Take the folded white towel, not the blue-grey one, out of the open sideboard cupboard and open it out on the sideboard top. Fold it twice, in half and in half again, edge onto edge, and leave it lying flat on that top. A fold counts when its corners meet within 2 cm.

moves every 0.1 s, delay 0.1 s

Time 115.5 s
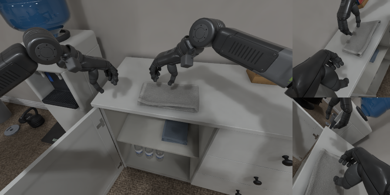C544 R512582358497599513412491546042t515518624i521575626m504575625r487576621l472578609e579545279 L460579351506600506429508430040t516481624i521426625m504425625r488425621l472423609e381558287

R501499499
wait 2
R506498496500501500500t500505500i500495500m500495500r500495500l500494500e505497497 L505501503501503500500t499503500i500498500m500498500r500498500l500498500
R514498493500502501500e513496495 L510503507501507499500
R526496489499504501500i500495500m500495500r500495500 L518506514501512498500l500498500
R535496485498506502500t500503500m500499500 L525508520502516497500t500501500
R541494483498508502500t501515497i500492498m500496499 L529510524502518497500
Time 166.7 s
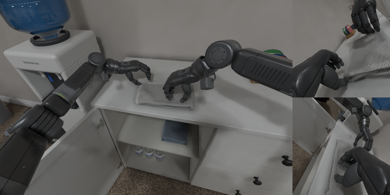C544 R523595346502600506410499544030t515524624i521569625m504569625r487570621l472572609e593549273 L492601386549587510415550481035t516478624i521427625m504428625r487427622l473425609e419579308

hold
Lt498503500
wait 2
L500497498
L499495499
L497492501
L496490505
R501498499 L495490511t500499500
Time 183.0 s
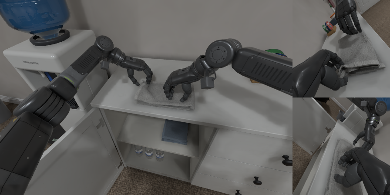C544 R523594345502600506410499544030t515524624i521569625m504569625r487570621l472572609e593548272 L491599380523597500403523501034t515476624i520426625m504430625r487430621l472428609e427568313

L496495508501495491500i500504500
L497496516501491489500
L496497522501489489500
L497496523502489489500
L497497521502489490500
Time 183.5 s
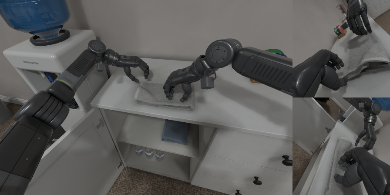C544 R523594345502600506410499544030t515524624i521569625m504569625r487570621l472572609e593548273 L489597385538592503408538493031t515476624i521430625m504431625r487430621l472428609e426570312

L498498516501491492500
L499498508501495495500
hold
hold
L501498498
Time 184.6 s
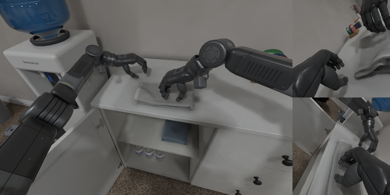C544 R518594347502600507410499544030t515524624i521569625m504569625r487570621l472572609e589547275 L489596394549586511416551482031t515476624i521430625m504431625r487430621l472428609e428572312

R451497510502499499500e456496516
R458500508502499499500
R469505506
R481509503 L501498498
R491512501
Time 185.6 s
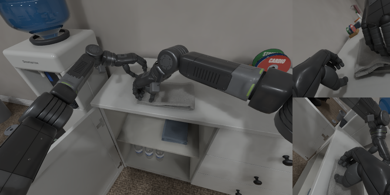C544 R494600353504599510410500543030t515524624i521569625m504569625r487570621l472572609e568549283 L489596394549586511416551482031t515476624i521430625m504431625r487430621l472428609e428572312

hold
hold
Rt500500501
L502498496
L505499491
L507500486500500501500e485507494
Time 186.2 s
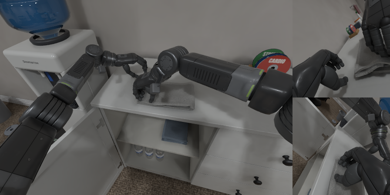C544 R494601353504599510410500543029t515525625i521569625m504569625r487570621l472572609e568550283 L489596393549586511416551482031t515476624i521430625m504431625r487430621l472428609e428572312

Rt500499500i500501500 L509501481e482508493
L508502482
L506505487
L504507493
L503507497
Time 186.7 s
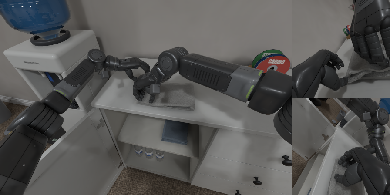C544 R494601353504599510410500543029t515525625i521569625m504569625r487570621l472572609e568550283 L492599387549587511415550482031t515476624i521430625m504431625r487430621l472428609e420577309

L501506498
Rt500498500 L501504498
L501502499t500500501
Rm499500500 L502500501t500500501
L503500503
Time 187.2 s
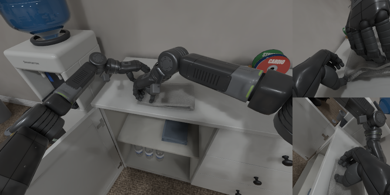C544 R494601353504599510410500543030t515524624i521569625m504569625r487570621l472572609e568550283 L493601387549587511415550482029t515475624i521430625m504431625r487430621l472428609e420579309

Rt501499500 L503500504t500502501
L502499504
L502499504
Rm501500501 Lt499503500
L501499501
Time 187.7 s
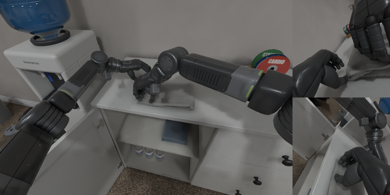C544 R494601353504599510410500543030t515525624i521569625m503569625r487570621l472572609e568550283 L494601389549587511415550482029t516474625i521430625m504431625r487430621l472428609e423578310

Lt498503500
hold
Rt500498500 Lt498503500
Rm500500499
L501500499t498503500
hold
L501499499
L501497499t498504501
L501494499
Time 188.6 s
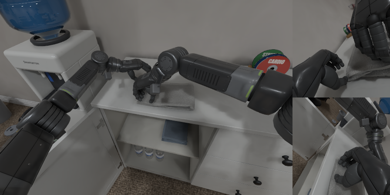C544 R494601353504599510410500543030t515524624i521569625m504569625r487570621l472572609e568550283 L494601390549587511415550481030t515475624i521430625m504431625r487430621l472428609e424577310

L500491499
L499490500500500500500
L495490506t501499500
L492492511t501497499
Rt501499501 L491493513
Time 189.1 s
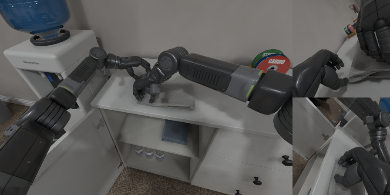C544 R494601353504599510410500543030t515524624i521569625m504569625r487570621l472572609e568550283 L492598392549587511415550481033t514478625i521430625m504431625r487430621l472428609e425575311

L493495510
L496496505
Rt501499500
Rm500501501 L500498498
hold
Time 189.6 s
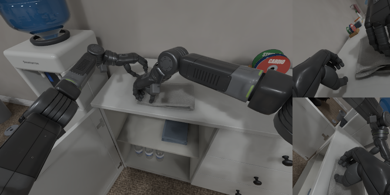C544 R494601353504599510410500543030t515524625i521569625m504569625r487570621l472572609e568550283 L490597396549587510415550482030t514476624i521430625m504431625r487430621l472428609e432569314

Rt500499500
R501498499 L500498498500498501500
R501496499 L499497499500496501500
R501491499500501500500 L497496501499491502500
R501486499 L496495503499487504500
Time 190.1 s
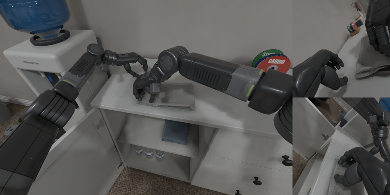C544 R494600353504599510410500543030t515524624i521569625m504570626r487570621l472572609e568550283 L489596396547587512416549478030t514476624i521430625m504431625r487430621l472428609e430570313

R504483498m500500499 L495495503498484505500
R510483496500501501500t500501500 L495495504497482504500e478497494
R518486494499502501500 L494498505496481504500
R525488493499503501500e522493493 L494499507496482504500
R529490492499503502500i500499500e525494492 L494500508495482504500
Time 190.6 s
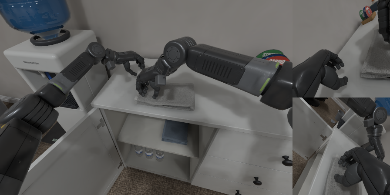C544 R498594352504600509411500545030t515524624i521570625m504570625r487570621l472572609e572546282 L486595399537591519421541454030t514476624i521430625m504431625r487430621l472428609e418571310

R531490492499503502500e527495490 L493501507495482504500
R532490492499503502500 L492500507495482504500
R532490491499503502500 L493501507494482504500
R531490491498503502500 L493500508494482503500
R531490492498503502500 L494501508495482504500
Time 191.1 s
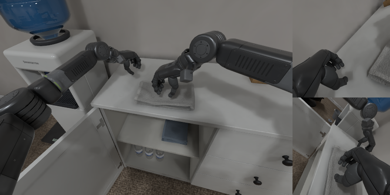C544 R514589348501600507414497550030t515525624i521569625m504570625r487570621l472572609e586544276 L481597404522595520440529426030t514476624i521430625m504431625r487430621l472428609e416565310

R531490492499503501500 L493502508495482504500
R532490492499503501500e521497487 L493501508495482504500
R531490491499503502500e520497487 L493501508494482504500
R531490491499503502500e519499487 L494500508494482504500
R531490492499503502500e518501487 L493501508495482504500
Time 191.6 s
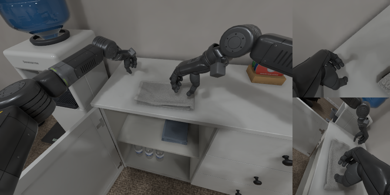C544 R530584343498600505417496555030t515525624i521569625m504570625r487570621l472572609e598542269 L477598409510598515465518408030t514476624i521430625m504431625r487430621l472428609e421560312

R530490492498503502500e516499487 L493501508495483504500
R527492493e514500488 L494501507495485503500
R520493494499502501500 L496499505497489503500
R511496496 L497500501499493502500
hold
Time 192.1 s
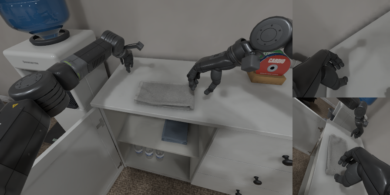C544 R542580340495600503419494559030t515525624i521569625m504570625r487570621l472572609e606542261 L473599413501600509489509401030t514476624i521430625m504431625r487430621l472428609e431557314

hold
R500499499
L500498499
hold
hold
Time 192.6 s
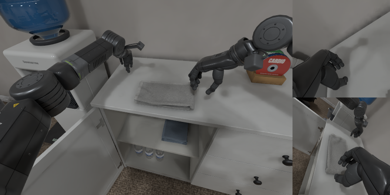C544 R543580340496600503419495559030t515525624i521569625m504570625r487570621l472572609e606542261 L473599413501600509490509401030t514476624i521430625m504431625r487430621l472428609e432556315

Ri500501500
Rt500496501i500506501m500496498r500499500
Rt499485502i498518502m500484487r501489495l501494499
Rt500473500i496528500m501475469r502472475l505478490
Rt500469498i495526498m502479460r502473458l507469472
Rt501477497i496519496m501491469r502484455l505475458
Rm501499481r501496474l501490465
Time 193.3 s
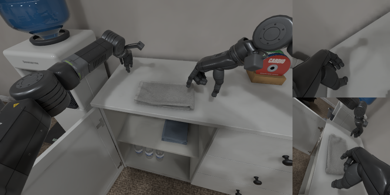C544 R543580340496600503419495559056t515499626i517597626m505545594r489543596l477549597e606542261 L473599413501600509490509401030t514476624i521430625m504431625r487430621l472428609e432556315

Rl500499480
Rm500500496r500500498
Rr500501496l501500497
Rm500500499
Rr500500498l500500499
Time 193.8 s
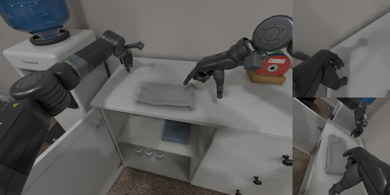C544 R543580340496600503419495559072t516488623i515606623m506544575r490539569l479539561e606542261 L473599413501600509490509401030t514476624i521430625m504431625r487430621l472428609e432556315

Rr500500499
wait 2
R500500502500503500500t500507502i500492502
R500500505499507499500t500512501i500486502
R500500510499512499500t499515501i499483501
R500500514498517499500t499511500i500487500
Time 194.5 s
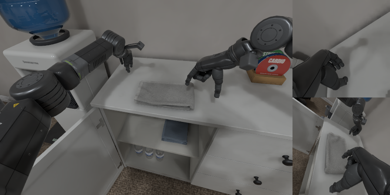C544 R543581342496600502423496564058t516497625i515595625m506544574r490540566l479539560e606541261 L473599413501600509490509401030t514476624i521430625m504431625r487430621l472428609e432556315

R500501516498519499500t499511500i500488500
R500502516498520499500t500512500i500488500
R500501517498520499500t500512500i500495500
R501501517498519499500t500503500e483488510
R501501517498519499500t501507499i501490499m500500499r500500499l500500499
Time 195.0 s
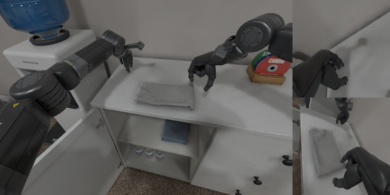C544 R543582350498600499449500586032t515514625i515579625m506544574r490540566l479539560e601537265 L473599413501600509490509401030t514476624i521430625m504431625r487430621l472428609e432556315

R501501516498520499500t500499500i500498500m500499500r500501500l500501500
R500501516497520499500t500503500i500496500m500499500l501500500
R500501516497520498500i500503500m500500501l500500501
R500501517498520498500t500501500i500502500
R501502517498519499500
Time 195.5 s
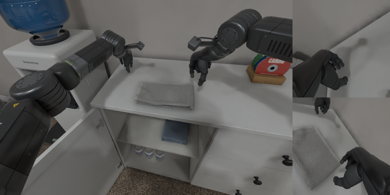C544 R544583359499600494482506598027t515517624i515575625m506543574r490541566l479539560e591532270 L473599413501600509490509401030t514476624i521430625m504431625r487430621l472428609e432556315

R501502516498520499500
R501502516498519499500r500499500
R500503515498517499500
R501507514499513499500
R501511512499508499500
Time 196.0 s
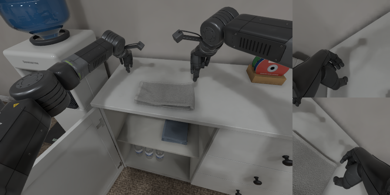C544 R544585368498599490514510599028t515517624i515576625m506543575r490540566l478539560e578532276 L473599413501600509490509401030t514476624i521430625m504431625r487430621l472428609e432556314

R501514511
R501516510500501500500e483513508
R501515509
R500511507
R500508504
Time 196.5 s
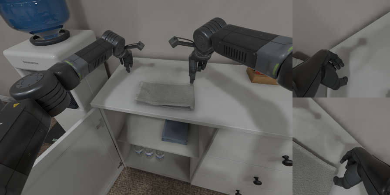C544 R544593374498599489519511598028t515517624i515576625m506543575r490540566l478539560e570538280 L473599413501600509490509401030t514476624i521430625m504431625r487430621l472428609e432556314

R501503501
hold
hold
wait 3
R500500498
R500502497499500500500
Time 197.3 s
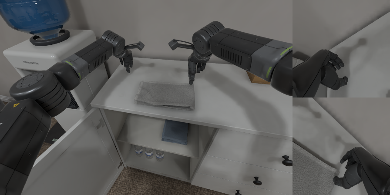C544 R544594375498599490519510598028t515517624i515576625m506543575r490540566l478539560e568540281 L473599413501600509490509401030t514476624i521430625m504431625r487430621l472428609e432556314

R500505495497500500500
R499507495496500501500
R499508495496500501500
R499508494497500501500
R500507495498500500500
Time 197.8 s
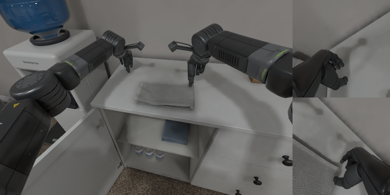C544 R544597374497599485519515597028t515517624i515576625m506543575r490540566l478539560e567542282 L473599413501600509490509401030t514476624i521430625m504431625r487430621l472428609e432556314

R501505496
R501503497
R501501497
hold
hold
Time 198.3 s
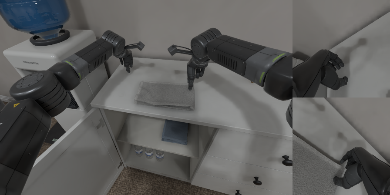C544 R544600373497599483519517597028t515517624i515576625m506543575r490540566l478539560e567543282 L473599413501600509490509401030t514476624i521430625m504431625r487430621l472428609e432556314

R500499498
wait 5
R500498497
hold
hold
hold
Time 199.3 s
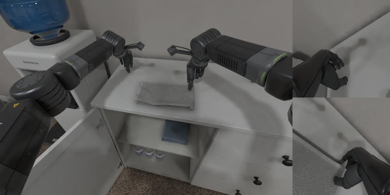C544 R543600372497599483519517597028t515517624i515576625m506543575r490540566l478539560e568543282 L473599413501600509490509401030t514476624i521430625m504431625r487430621l472428609e432556314

R501499497499500501500
R500498496497500501500
R500498496495500501500
R499498495495500501500
R500497495496500501500
R500496495497500500500
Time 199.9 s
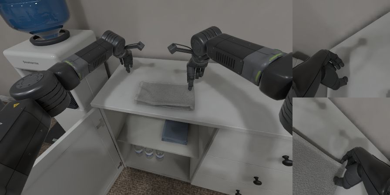C544 R543600372496598478518522596028t515517624i515576625m506543575r490540566l478539560e565544283 L473599413501600509490509401030t514476624i521430625m504431625r487430621l472428609e432556314

R500495496e493507502
R500495496
R501496496
R501495497
hold
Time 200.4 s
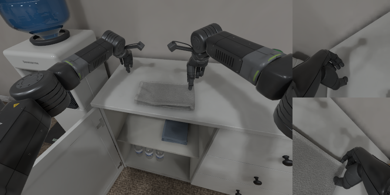C544 R543598370496597475518526595028t515517624i515576625m506543575r490540566l478539560e564545283 L473599413501600509490509401030t514476624i521430625m504431625r487430621l472428609e432556314

R500497498
hold
hold
hold
R502498497
R503498497e500507501
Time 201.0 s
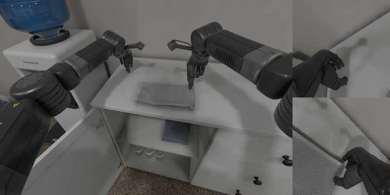C544 R543598370496597475518526595028t515517624i515576625m506543575r490540566l478539560e564545283 L473599413501600509490509401030t514476624i521430625m504431625r487430621l472428609e432556314

R503498497
R503499497
R503498497
R503497497
R503497496
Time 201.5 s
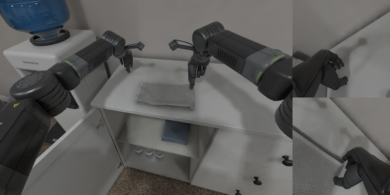C544 R544597370496597475518525595028t515517624i515576625m506543575r490540566l478539560e566546283 L473599413501600509490509401030t514476624i521430625m504431625r487430621l472428609e432556314

hold
R502498497
hold
hold
R500500500
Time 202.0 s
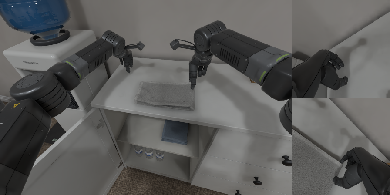C544 R545597369496597475518525595028t515517624i515576625m506543575r490540566l478539560e567545282 L473599413501600509490509401030t514476624i521430625m504431625r487430621l472428609e432556314

R500501502501500500500
R500503503502500500500
R501503503502500500500
R499503502
R497502500501500500500
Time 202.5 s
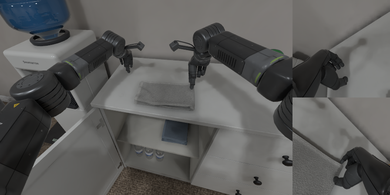C544 R544598371496597477518524595028t515517624i515576625m506543575r490540566l478539560e565547283 L473599413501600509490509401030t514476624i521430625m504431625r487430621l472428609e432556314

R495502499
R496502499
R496502499
R497501498
R498500496
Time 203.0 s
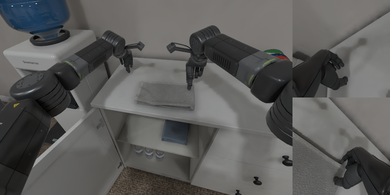C544 R542600372496597477518523596028t515517624i515576625m506543575r490540566l478539560e563548283 L473599413501600509490509401030t514476624i521430625m504431625r487430621l472428609e432556314

R499499495499500500500
R500498494
R499498494499500501500
R500499495499500501500
R501498495
